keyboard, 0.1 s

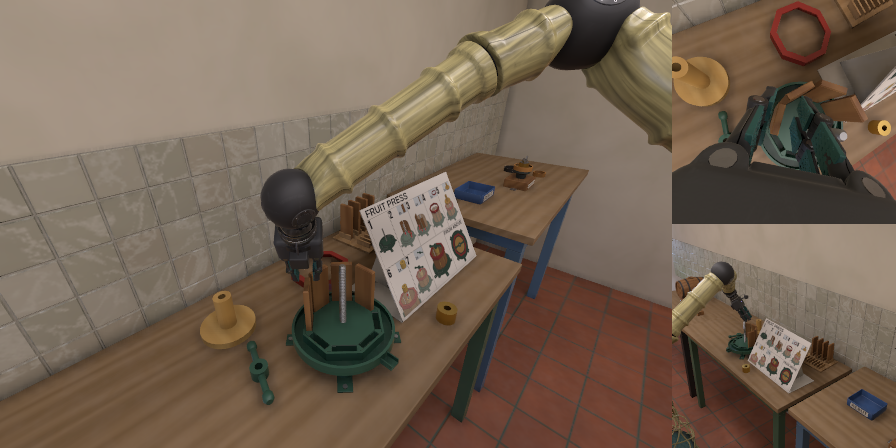R -71 367 525, -1 86 50, 100 0 2, 30. Base. Camera 575, -1 45 89, 100 2 0

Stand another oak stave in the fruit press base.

> d3 r7 w15 q2
